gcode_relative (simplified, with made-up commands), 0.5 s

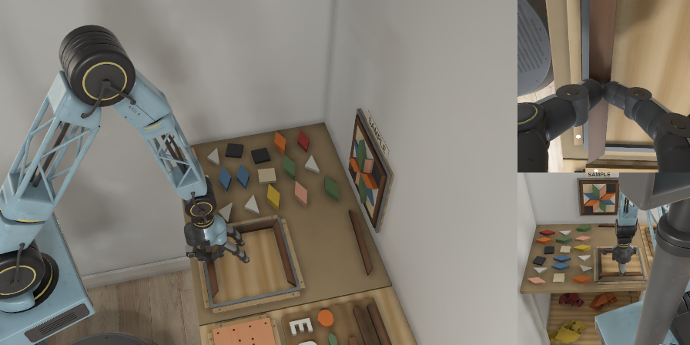R 509 -32 68, 0 0 -100, 94 -33 0, 0, tips 0 -13 176, 30 95 176, 0 9 177, -30 98 175. Base. Camera 255 -829 1376, 31 58 -76, 86 -51 -4

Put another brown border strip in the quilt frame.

G91 G1 X-1.8 Y1.4 Z-10.6
